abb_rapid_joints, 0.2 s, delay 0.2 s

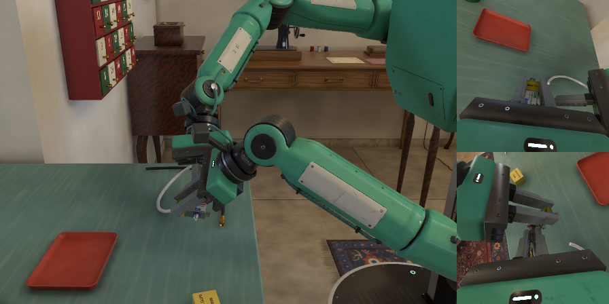R joints 101 -8 -128 61 -17 29 -46, 687 234 72, 5 68 -73, 96 -24 -16, 11. L joints 33 35 -23 103 -138 68 24, 730 263 77, 70 -29 -66, -18 -96 23, 24. Torso joints 570. Camera 731 940 453, -12 -92 -38, -99 13 0
T_ROB_R: MoveAbsJ [101.2,-7.8,-128.2,60.8,-17.0,29.5,-46.3], vmax, fine, tool0;
T_ROB_R: g_MoveTo 10.6;
T_ROB_L: MoveAbsJ [33.2,35.2,-22.6,103.0,-138.3,68.1,24.0], vmax, fine, tool0;
T_ROB_L: g_MoveTo 24.2;
Set_torso [570.4];

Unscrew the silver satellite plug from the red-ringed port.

T_ROB_R: MoveAbsJ [113.3,-16.0,-144.2,75.5,-27.7,-1.4,-47.6], vmax, fine, tool0;
T_ROB_R: g_MoveTo 0.0;
T_ROB_L: MoveAbsJ [33.2,34.9,-22.7,102.9,-139.2,67.9,24.4], vmax, fine, tool0;
T_ROB_L: g_MoveTo 0.4;
